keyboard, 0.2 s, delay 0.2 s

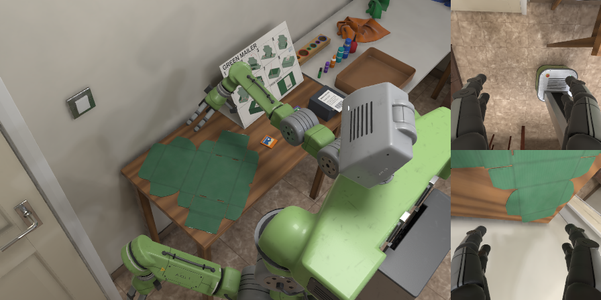R -97 1216 1112, -60 79 -8, -26 -29 -92, 126, tips 18 -74 147, 18 74 147, -18 74 147, -18 -74 147. L -206 1242 445, 0 100 0, 69 0 72, 126, tips 18 74 147, 18 -74 147, -18 -74 147, -18 74 147. Base. Camera 2182, 0 79 61, 100 0 0

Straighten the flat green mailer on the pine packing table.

R> d10 w3 i1 q2 l2
